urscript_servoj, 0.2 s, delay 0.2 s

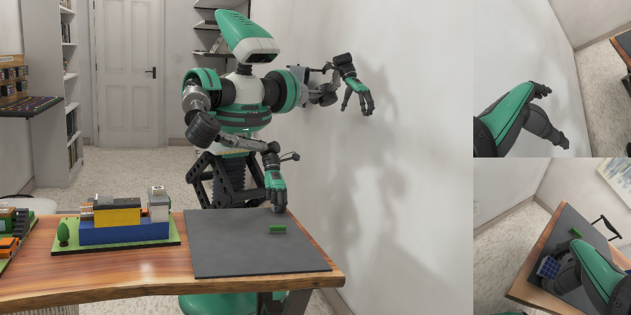R joints 79 28 -111 121 30 -96 126, 374 -50 783, 0 1 -100, 92 -40 0, 38, tips 15 19 125, 24 72 126, 6 72 125, -10 40 66, -21 39 59. L joints -37 80 80 136 89 -90 36, 360 328 1126, 0 -1 -100, -100 1 0, 96, tips 15 12 123, 21 -106 124, 4 -106 125, -13 -107 122, -28 -104 102. Torso joints 251. Base. Camera 1434 -1003 1336, -79 56 -25, 57 82 5
servoj([1.3868, 0.4970, -1.9340, 2.1162, 0.5292, -1.6679, 2.2008]) # right
rq_move(155) # right
set_thumb([0.015, 0.019, 0.125]) # right
set_index([0.024, 0.072, 0.126]) # right
set_middle([0.006, 0.072, 0.125]) # right
set_ring([-0.010, 0.040, 0.066]) # right
set_little([-0.021, 0.039, 0.059]) # right
servoj([-0.6531, 1.3877, 1.3997, 2.3775, 1.5455, -1.5692, 0.6215]) # left
rq_move(0) # left
set_thumb([0.015, 0.012, 0.123]) # left
set_index([0.021, -0.106, 0.124]) # left
set_middle([0.004, -0.106, 0.125]) # left
set_ring([-0.013, -0.107, 0.122]) # left
set_little([-0.028, -0.104, 0.102]) # left
set_torso([0.251])
set_base([0.000, 0.000, 0.0000])

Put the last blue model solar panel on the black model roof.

servoj([1.4143, 0.5077, -1.9344, 2.1388, 0.5531, -1.6716, 2.2018]) # right
rq_move(201) # right
set_thumb([0.016, 0.035, 0.121]) # right
set_index([0.023, 0.065, 0.125]) # right
set_middle([0.006, 0.066, 0.123]) # right
set_ring([-0.010, 0.040, 0.062]) # right
set_little([-0.021, 0.039, 0.057]) # right
servoj([-0.6561, 1.3849, 1.3965, 2.3800, 1.5418, -1.5660, 0.6213]) # left
set_torso([0.253])
set_base([0.000, 0.000, 0.0002])
